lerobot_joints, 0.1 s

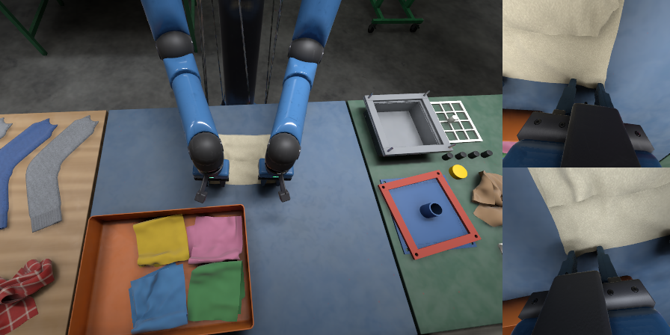R joints -19 15 80 0 -95 -160, 504 -67 24, 0 0 -100, 1 100 0, 40. L joints -14 12 84 0 -96 -166, 497 111 21, 0 0 -100, 1 100 0, 38. Torso joints 730. Base. Camera 738 10 704, -39 5 -92, 0 100 6
{"right_j1.pos": -19.3, "right_j2.pos": 15.1, "right_j3.pos": 80.4, "right_j4.pos": 0.1, "right_j5.pos": -95.5, "right_j6.pos": -160.1, "right_grip.pos": 42, "left_j1.pos": -14.2, "left_j2.pos": 11.9, "left_j3.pos": 84.3, "left_j4.pos": -0.2, "left_j5.pos": -96.5, "left_j6.pos": -166.4, "left_grip.pos": 40, "t1.pos": 730.0, "forward.pos": 0.0, "left.pos": 0.0, "turn_left.pos": 0.0}

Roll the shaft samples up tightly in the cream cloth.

{"right_j1.pos": -19.3, "right_j2.pos": 14.9, "right_j3.pos": 80.3, "right_j4.pos": 0.1, "right_j5.pos": -95.1, "right_j6.pos": -160.1, "right_grip.pos": 42, "left_j1.pos": -14.3, "left_j2.pos": 11.7, "left_j3.pos": 84.4, "left_j4.pos": -0.2, "left_j5.pos": -96.3, "left_j6.pos": -166.3, "left_grip.pos": 40, "t1.pos": 729.9, "forward.pos": 0.0, "left.pos": 0.0, "turn_left.pos": 0.0}
